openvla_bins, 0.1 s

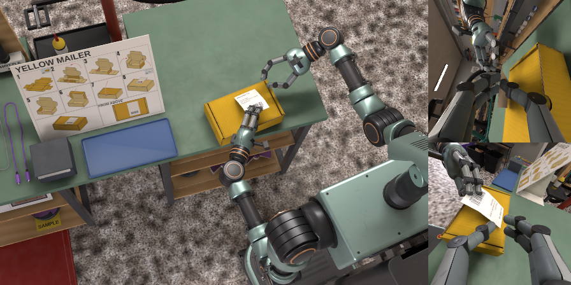R 175 -201 1786, -79 50 35, -55 -84 -5, 13, tips 0 -15 146, 12 14 147, -12 14 147. L 135 -101 1760, 35 -83 43, 17 50 85, 0, tips 0 7 145, 12 -5 146, -12 -5 146. Base. Camera 2583, 4 -34 -94

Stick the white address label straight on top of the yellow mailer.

125 130 129 128 128 128 26 128 128 128 128 128 128 128 128 128 128 129 131 124 128 128 0 128 128 128 128 128 128 128 128 128 128 128 128
